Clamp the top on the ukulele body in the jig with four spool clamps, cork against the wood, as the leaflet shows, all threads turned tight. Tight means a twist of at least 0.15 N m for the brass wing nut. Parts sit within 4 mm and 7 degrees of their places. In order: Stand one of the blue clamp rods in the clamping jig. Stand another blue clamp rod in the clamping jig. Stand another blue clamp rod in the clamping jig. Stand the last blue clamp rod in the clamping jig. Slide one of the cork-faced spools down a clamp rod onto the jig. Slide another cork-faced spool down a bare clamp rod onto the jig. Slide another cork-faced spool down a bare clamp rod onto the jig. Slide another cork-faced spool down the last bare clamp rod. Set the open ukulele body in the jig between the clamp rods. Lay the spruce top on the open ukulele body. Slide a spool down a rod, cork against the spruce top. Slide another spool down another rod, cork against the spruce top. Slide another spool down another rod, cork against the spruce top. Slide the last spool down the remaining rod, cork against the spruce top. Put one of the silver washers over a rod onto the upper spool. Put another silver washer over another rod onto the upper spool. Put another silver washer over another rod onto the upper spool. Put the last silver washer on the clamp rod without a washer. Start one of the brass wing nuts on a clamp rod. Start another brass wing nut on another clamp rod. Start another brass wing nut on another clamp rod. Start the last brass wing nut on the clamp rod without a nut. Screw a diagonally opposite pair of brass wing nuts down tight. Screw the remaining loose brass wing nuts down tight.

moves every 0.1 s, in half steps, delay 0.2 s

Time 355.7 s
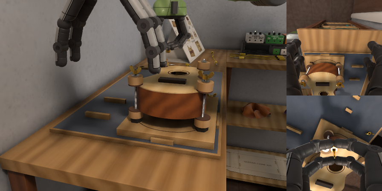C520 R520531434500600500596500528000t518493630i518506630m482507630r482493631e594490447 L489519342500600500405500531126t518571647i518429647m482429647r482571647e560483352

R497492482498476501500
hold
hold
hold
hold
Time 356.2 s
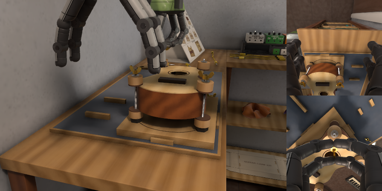C520 R518529428500600500582500557000t518493630i518506630m482507630r482493631e591486444 L489519342500600500405500531126t518571647i518429647m482429647r482571647e560483352

R495510514
R490520523502498499500
R491524521
R497520511
R501510504
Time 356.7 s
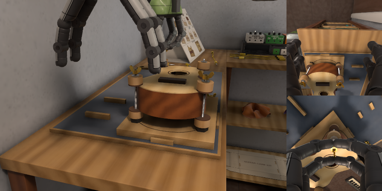C520 R516532431501600501582499557000t518493630i518506630m482507630r482493631e590486444 L489519342500600500405500531126t518571647i518429647m482429647r482571647e560483352

R502502501
hold
hold
R502500501499502502500
hold
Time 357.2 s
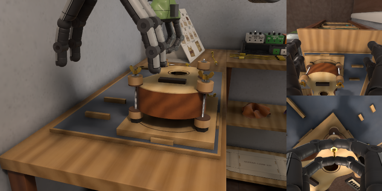C520 R516534432500600501582499557000t518493630i518506630m482507630r482493631e590488445 L489519342500600500405500531126t518571647i518429647m482429647r482571647e560483352

R503504503
R503508503
R502506501
hold
hold
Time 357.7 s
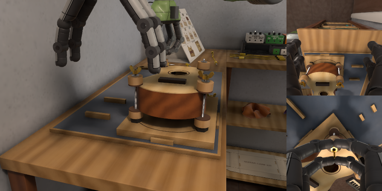C520 R516535432499600500582500557000t518492630i518506630m482507630r482493630e590489445 L489519342500600500405500531126t518571647i518429647m482429647r482571647e560483352

R502502501
R502502501500508500500
R502500501500544500500
R502500501500582500500
R502500501501604502500
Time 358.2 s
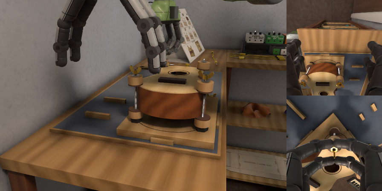C520 R515535432499600500585500552000t518492630i518506630m482507630r482493630e590489445 L489519342500600500405500531126t518571647i518429647m482429647r482571647e560483352

R502500501500608500500
R502500501500608500500
R502500501500608500500
R502500501500608500500
R502500501500608500500
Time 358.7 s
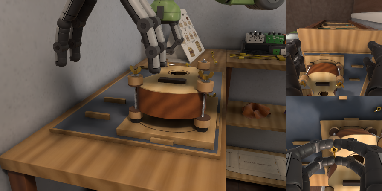C520 R515535432500600501593501462000t518492630i518506630m482507630r482493630e589492445 L489519342500600500405500531126t518571647i518429647m482429647r482571647e560483352

R502500501500608500500
R502500501500608500500
R502500501500608500500e494504502
R502500501498608501500
R502500501498608501500
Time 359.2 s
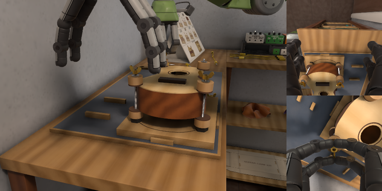C520 R515535432500600501520501402000t518492630i518506630m482507630r482493630e588496444 L489519342500600500405500531126t518571647i518429647m482429647r482571647e560483352

R502498501500608500500
R502500501500608500500
R502500501500600500500
R505498503500564500500
R504498501500526500500t500503498r500509494
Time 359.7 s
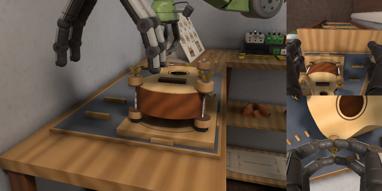C520 R515535432500600500430500429000t518492630i518506630m482507630r482493630e587498444 L489519342500600500405500531126t518571647i518429647m482429647r482571647e560483352

hold
R502500501
hold
hold
hold
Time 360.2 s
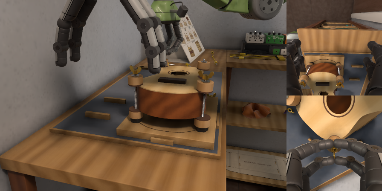C520 R515535432500600500417500444000t518492630i518506630m482507630r482493630e587499444 L489519342500600500405500531126t518571647i518429647m482429647r482571647e560483352

Lr500501500
Lt500501500i500499500m500499500r500502500
Lt500502500i500498500m500498500r500503500
Lt500503500i500497500m500497500
hold
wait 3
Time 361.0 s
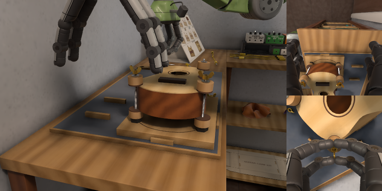C520 R515535432500600500417500444000t518492630i518506630m482507630r482493630e587499444 L489519342500600500405500531126t518575647i518426647m482426647r482574647e560483352

Rt500503499i500495497m500493496r500507495 Lt500497500i500503500m500503500r500497500
R502498501498502501500t500501500i500498499m500498499r500502499 Lt500494500i500505500m500505500r500495500
Rt500499500i500501500m500501500r500499500 Lm500505500
R502498501500498500500t500498500 Lt500496500i500504500m500504500r500496500
Rt500497500i500503500m500502500r500497500e500490500 Lt500497500i500504500m500504500r500496500e498502501
R504492501t500497500i500503500m500503500r500497500 Lm500504500r500496500
R511474503499498502500t500496500i500506500m500505500r500494500 Lt500498500i500503500m500504500r500496500
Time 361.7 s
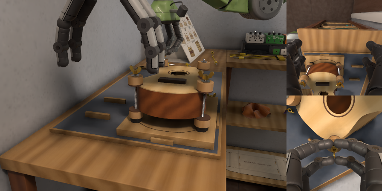C520 R515535432501600500418500443001t518490631i518507630m482508630r482492630e587499444 L489519342500600500405500531119t518567647i518433647m482433647r482567647e560483352

R524460506499490502500m500505500 Lt500497500i500503500m500504500r500496500
R555472513498468507500i500504500 Li500503500m500504500r500496500
R585498517495448512500 Lt500497499i500503499m500504499r500496499
R600518520493436512500 Lt500497499i500503499m500504499r500496499
R600528520492434510500 Lt500497500i500503500m500504500r500496500
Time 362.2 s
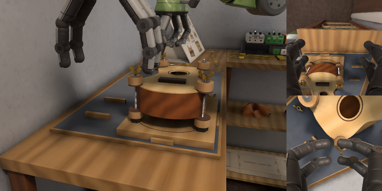C520 R523530433497600498427496431010t518487630i518513630m482514630r482487630e592496446 L488519342500600500405500531110t518564647i518437647m482439647r482561647e560483352

R596536519490434511500 Lt500497500i500504500m500505500r500495500
R592542520488434509500 Lt500496500i500505500m500506500r500494500
R581554518487434507500 Lt500496500
R568566514489436505500 Lt500496500i500504500m500505500r500495500
R544580509490448503500 Lt500497500i500505500m500506500r500494500
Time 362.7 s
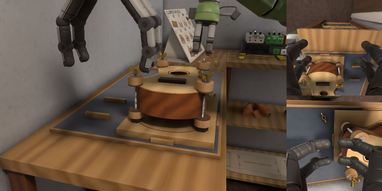C520 R547538438491598485479483404011t518487630i518514630m482514630r482486630e621506451 L489519342500600500405500531099t518558647i518443647m482446646r482554646e560483352

R522588505492462502500 Lt500497500i500505500m500506500r500494500
R507584502494478502500 Lt500496500i500505500m500506500r500494500
R502570501 Lt500496500i500505500m500506499r500494499
R502542499 Lt500496500i500505500m500506497r500494497
Lt500496500i500505500m500506494r500493493
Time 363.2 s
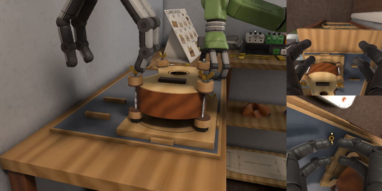C520 R555559439496597475516476404011t518487630i518514630m482514630r482486630e634511452 L489519342500600500405500531087t518553647i518449647m482454646r482546646e560483352

Lt500495500i500505499m500505493r500495493
Lt500495500i500505497m500504493r500496493
Lt500495500i500505495m500504493r500496493
Lt500496497i500505493m500505493r500496493
Lt500495495i500505493m500505494r500495494
